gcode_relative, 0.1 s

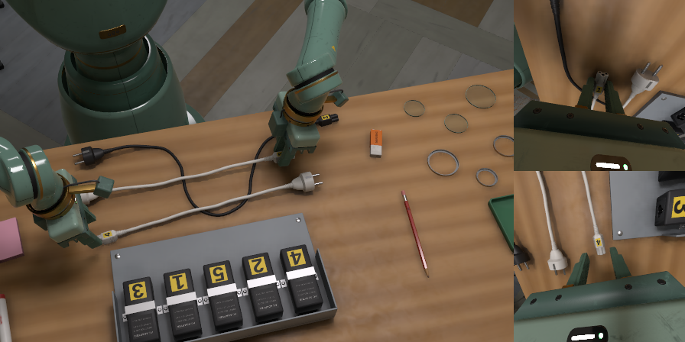R 622 -174 847, 1 24 -97, 100 -7 0, 38. L 597 203 824, -2 -20 -98, 99 -15 1, 20. Camera 1150 -121 1768, -48 24 -84, 41 91 2

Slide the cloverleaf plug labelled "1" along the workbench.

T2 G91 G1 X-2.5 Y-1.1 Z-2.9 A0.0 B-0.1 C0.3 S35.4
